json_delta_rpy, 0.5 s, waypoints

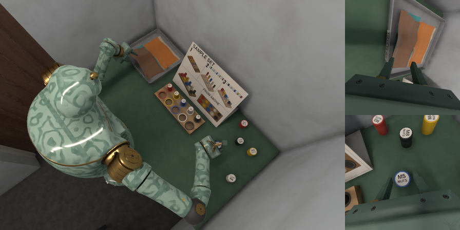R 476 -410 49, 54 -15 -82, -26 -97 1, 55. L 445 313 139, 52 -3 -85, 85 -8 52, 45. Base. Camera 149 -416 1164, 21 26 -94, 76 -66 -1

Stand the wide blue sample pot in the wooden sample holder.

{"right": {"position": {"x": 0.8, "y": 0.4, "z": -10.7}, "rotation": {"roll": 0.0, "pitch": -0.1, "yaw": 0.0}}, "left": {"position": {"x": -0.1, "y": 0.0, "z": 0.1}}, "base": {"forward": -0.1, "left": 0.0, "turn_left": 0.0}}
